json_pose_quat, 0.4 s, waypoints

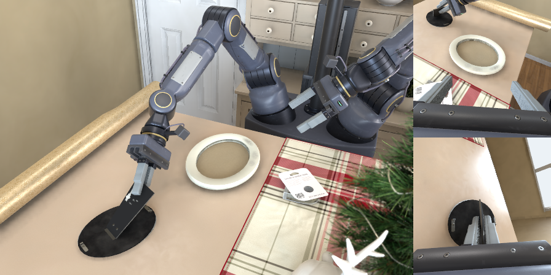R 765 -271 1025, 84 17 -52, 55 -25 80, 10. L 404 3 1095, 31 -70 -64, -91 -41 0, 110. Camera 1301 141 1639, -75 -34 -58, -41 91 0
{"right": {"position": [0.765, -0.271, 1.025], "rotation": [0.237, 0.666, 0.563, 0.428], "gripper": 0.010}, "left": {"position": [0.404, 0.003, 1.095], "rotation": [0.230, 0.760, -0.492, 0.356], "gripper": 0.110}}

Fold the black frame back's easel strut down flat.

{"right": {"position": [0.760, -0.272, 1.028], "rotation": [0.237, 0.665, 0.565, 0.428], "gripper": 0.022}, "left": {"rotation": [0.230, 0.760, -0.493, 0.356]}}
